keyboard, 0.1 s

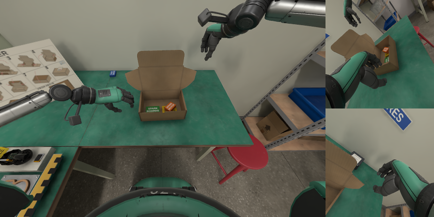R 182 218 469, -1 97 23, -6 -23 97, 34, tips 15 21 125, 21 71 126, 4 70 126, -13 71 122, -28 73 109. L -171 389 309, 20 95 23, -90 27 -34, 44, tips 15 -17 124, 21 -75 125, 4 -76 125, -12 -76 121, -27 -78 109. Base. Head 0 46. Camera 1308, 0 79 62, 100 0 0

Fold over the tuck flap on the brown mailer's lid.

R> a8 w1 x4 thumb 0 2 -1 index 0 -2 0 middle 0 0 -1 L> d7 f3 w3 i1 e3 l1 x5 index 0 1 0
